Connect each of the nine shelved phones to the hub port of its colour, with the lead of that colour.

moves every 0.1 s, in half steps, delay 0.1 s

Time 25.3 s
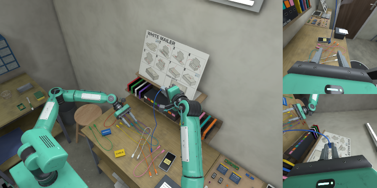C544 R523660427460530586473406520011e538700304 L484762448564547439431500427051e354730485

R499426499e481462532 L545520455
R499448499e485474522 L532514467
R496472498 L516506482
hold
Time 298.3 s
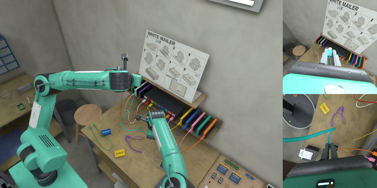C544 R510744411490599512517490598007e528680313 L491654437524556579595502469015e391647420

R554504490505472473500 L529600508499514499500e509526547
R554506490505474473500 L529598508499516499500e512528541
R553504492505474473500 L528596509501514499500e514528539
R553502492505474473500 L528598509501514499500e519532537
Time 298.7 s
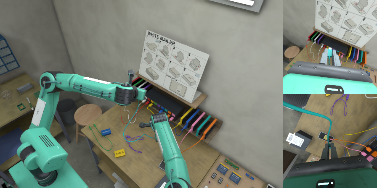C544 R523745409507598516493484599007e529681308 L498676439533556576591502459015e392651429

R554502490506474475500 L529598511499514499500e522532537
R554504490506474475500 L529598511499514499500e524536535
R553502492505474473500 L528600509501514499500e526538533
R551502493505474473500 L528598509501514499500e527540529
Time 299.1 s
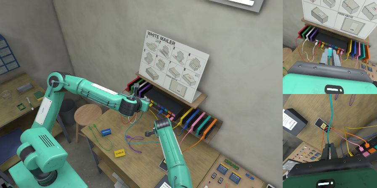C544 R536746407522595524470484594007e531682302 L505699441542555572586501449015e396658437

R551502493505474473500 L528596509499514499500e529540528
R551502493506474475500 L528598506499516499500e532544528
R553502492506474475500 L529598508501516499500e533548526
R551502493505474473500e519542468 L529598508501514499500e536552524
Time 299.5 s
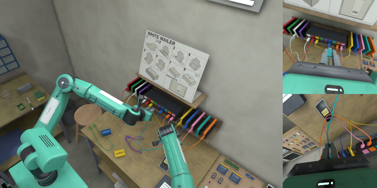C544 R548747405535588533449488585007e532686295 L512722443550555567580501440015e402667443

R550500494505474476500e521548469 L528594509500514497500e535552522
R550500500505478479500 L529584514499512499500e532550519
R546498508505482482500 L531566518500510500500
R540500520503488486500 L533542526501506499500
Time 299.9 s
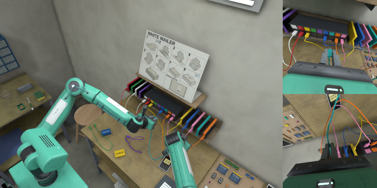C544 R561748404542579544432496573007e536694288 L520743445557554562573500432015e409677447

R539498529502494493500 L534524534500504497500
R534496536500498497500 L534508536
R530498535 L532498536
R523498528501500499500 L523496528500500500500
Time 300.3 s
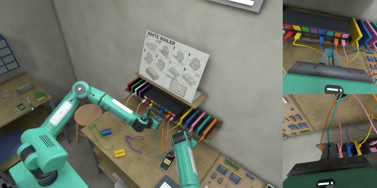C544 R570749410544576547427500569007e537696293 L528750452560554560571500430015e414685449

R516496520 L516496517
R507494510 L508496509
hold
hold
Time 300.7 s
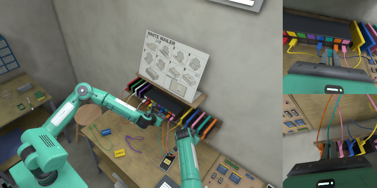C544 R575749415545576548427500568007e537696297 L533750457559554560571500430015e415688450

R497498500
hold
hold
L497496500
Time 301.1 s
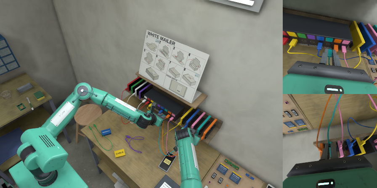C544 R575749415545576548427500568007e537696297 L533750457560554560571500430015e415688450

L499496499
hold
hold
hold
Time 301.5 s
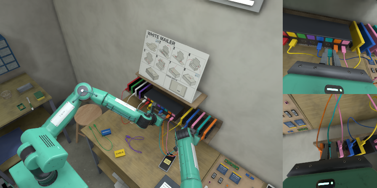C544 R575749415545576548427500568007e537696297 L533750457559554560571500430015e416688449

hold
hold
hold
L497496506500496500500
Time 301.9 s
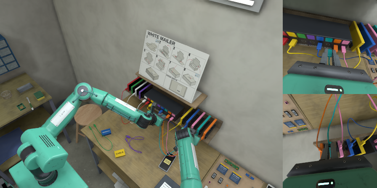C544 R575749415545576548427500569007e537696297 L533750457560554560571500430015e416688449

L498494513499494501500
L498494516
L498492521e504502499
L502494523
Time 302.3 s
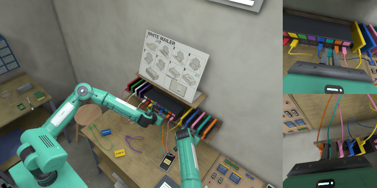C544 R575748415545576548427500569007e537696297 L533749458558555560572500431015e416688449

L505496526
L508502523
L505504523503494497500
L505508523
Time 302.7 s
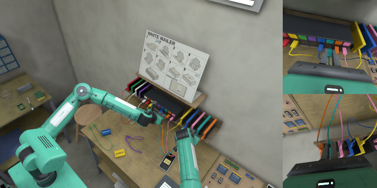C544 R574748415545576548427500569007e537696298 L533749458558556559571500430015e415687449

L506512521
hold
hold
hold
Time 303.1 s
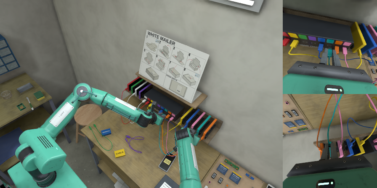C544 R574748415545576548427500569007e537696298 L533749458559555560572499430015e416688449

L504510521
L499508520
L499504520
L499498520
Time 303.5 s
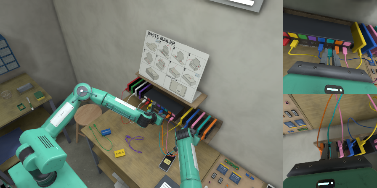C544 R575749415545576548427500569007e537696298 L533749458559554560572499430015e416688450

L501494518
L501490518
L501488518
hold
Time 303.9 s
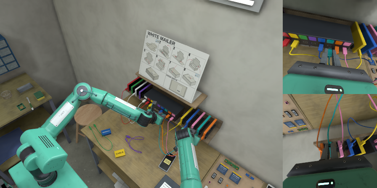C544 R575749415545576548427500569007e537696298 L533748459558556560572500431015e415687449

hold
hold
hold
hold
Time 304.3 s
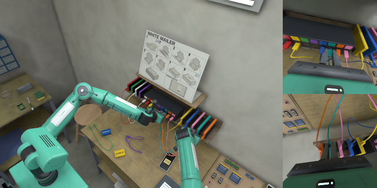C544 R575749415545576548427500568007e537696298 L533748461557554562573500432015e415687449

L496498498
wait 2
L500498500
L503498503
L501502501
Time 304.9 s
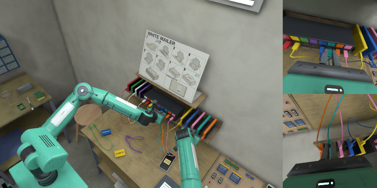C544 R575749415545576548427500569007e537696297 L534748461557554561573500432015e416687449

L499506501
L499512501
L497512503
L496510501
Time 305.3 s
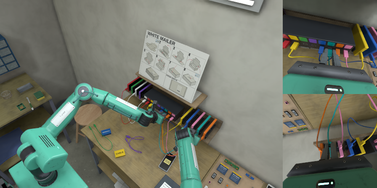C544 R575748415545576548427500569007e537696297 L534749461558554562573500432015e416688449

hold
hold
L503506506
L507502510
L514500520
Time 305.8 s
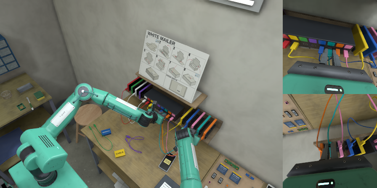C544 R574748415545576548427500569007e537696298 L534749461558553562573500432015e416689449

L519500526
L518502525
L518502522
L516502520
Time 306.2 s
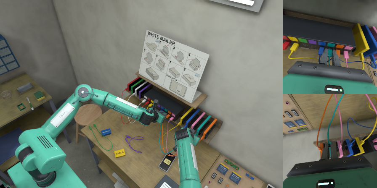C544 R574748414545576548427500569007e537696298 L534749461556556561573501432015e417690449

L514502517
hold
hold
hold
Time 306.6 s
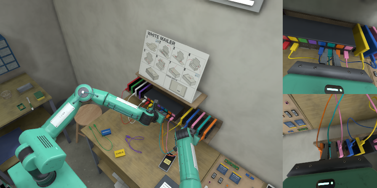C544 R574748415545576548427500568007e537696298 L534749461556556561573501432015e417690449

L508500512
L505500509e500500500
L511498514e504504499
L519498523502502496500e508512500
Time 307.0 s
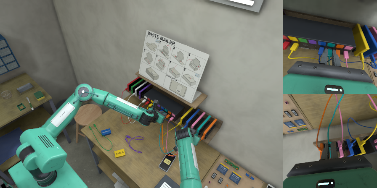C544 R575749415545576548427500569007e537696298 L534749461556555562573501432015e417689449

L521500525507502490500
L521502525515502483500
L519504523518502481500
L518504522516500482500
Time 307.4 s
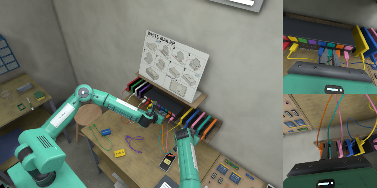C544 R574748415545576548427500569007e537696298 L535749462559548564573501432015e418689448

L511502514509500489500
L510500513
L508500512
hold
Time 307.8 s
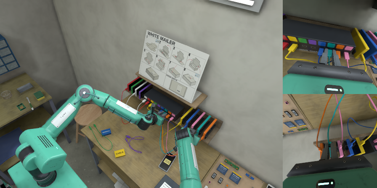C544 R574748415545576548427500569007e537696298 L535750462562542567573500432015e418690448

hold
R507496507
R512496513
R511498514
R508498512
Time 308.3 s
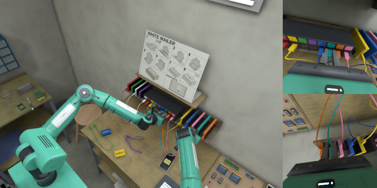C544 R576748416545576548427500568007e537696299 L535750462562542567573500432015e418690449

R504502507
R504506507
R504508507
R504512507
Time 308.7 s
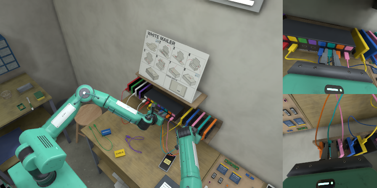C544 R576748417545576547427500569007e537697300 L535750462562542567573500432015e418690449

hold
L508500512
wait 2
R500508506
R496508507
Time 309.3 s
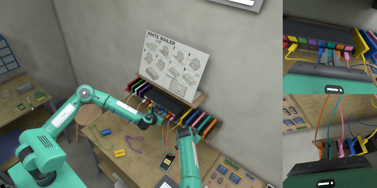C544 R577748417545575548427500569007e538697301 L535750462562542567573500432015e418690449

hold
hold
hold
R503504509
R510500510
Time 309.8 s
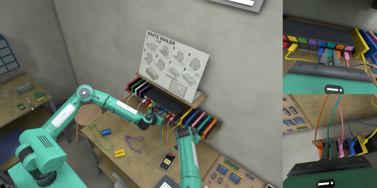C544 R577748417546575548428500569007e538697301 L535750462562542567573500432015e418690449

R515500516
R516500520501500499500e498498521
R515500519
R515502516
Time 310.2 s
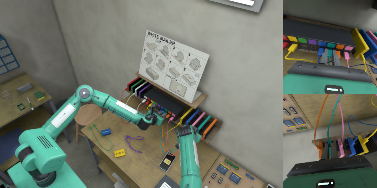C544 R578748418544577547428500569007e537696303 L535750462562542567573500432015e418690449

R512502513
R511502512
R510502513
hold
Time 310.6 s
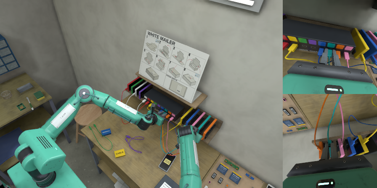C544 R578748418544577547427500569007e537696303 L535750462562542567573500432015e418691449

hold
R500502503500500500500 L500502503500500500500
hold
hold
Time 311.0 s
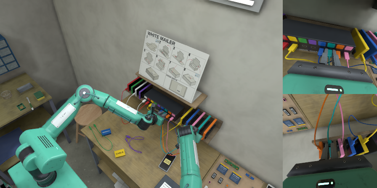C544 R578748418544577546428500569007e537696302 L535750462562542567573500432015e418690449

hold
R497498500 L497498500
hold
R497498500
hold
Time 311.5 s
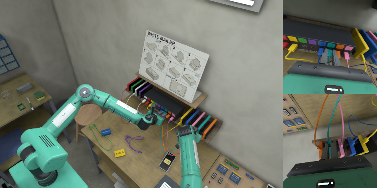C544 R578748418544577547428500569007e537696301 L535750462562542567573500432015e418690449

R496496498
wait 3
R497496500500500500510 L497498500500500500510
R503498506501500499508 L501498504501500499506
R508502512503500497500 L507500510
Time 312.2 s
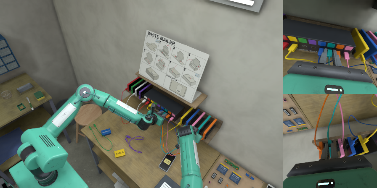C544 R578748418544577547428500569016e537696301 L535750462562542567573500432025e418689449

R507502510 L507500510501502499500
hold
R497500500
L500500503
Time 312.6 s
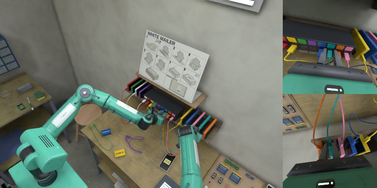C544 R579748419545576547428500569015e537697303 L536750463563541567573500431024e418690449

R493496496 L496498498
R490492493 L492498491
R485484487 L482492484
R478474480 L474484475
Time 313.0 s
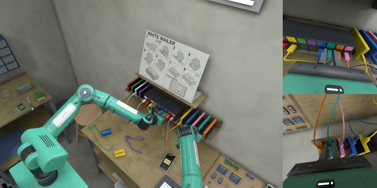C544 R578748419545576547428500569015e537696301 L536750462563541567573500432021e418690449

R470468471 L463482466
R460466461 L454482458
R452468452 L448482448e485470492
R445472445499500501500 L441484440499498499521e485468490
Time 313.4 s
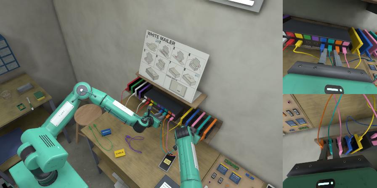C544 R572742412545575548428500569015e536694294 L529747455563540567573500431021e414685449

R446482446497504508500 L441490446497494494500e489478491
R452492455497506514500 L446498457499492490500
R464502474495510521500e496496490 L461504476498488483500
R473508487494512528500e498492510 L472508494498482477500
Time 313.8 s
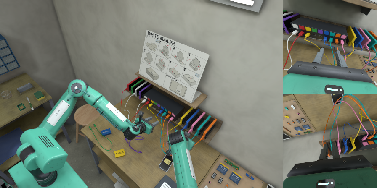C544 R561738401542578546429497571015e535693283 L516745443562538568575496434042e411679447

R480512494492514532500 L477512502495478474500
R483514494492516532500 L481512507495478472500
R482512495493516531500 L481512509497478470500
R480510497493516534500 L480512508497478470500
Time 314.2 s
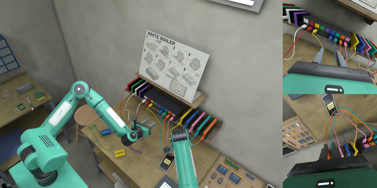C544 R557741399527589538440485578015e535693285 L512747443558529576582479446042e414683447

R482512495493514534500 L480514508495478472500
R483512497493514531500 L480514511495478472500
R482512498492516532500 L479512509497476470500
R480510497492516532500 L480514508497476470500
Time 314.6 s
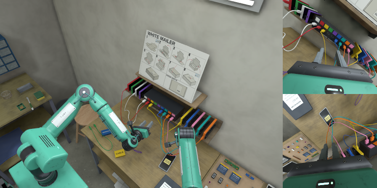C544 R553744398508595531454476585015e536694289 L508750445549519585583459461042e419690448

R480510497495514532500 L480514508497478473500
R480508497495516532536e505508517 L479514506497478473500
R480508497492516532500 L479514506497478470500
R482508498492514532500 L479514509497478470500e517532498
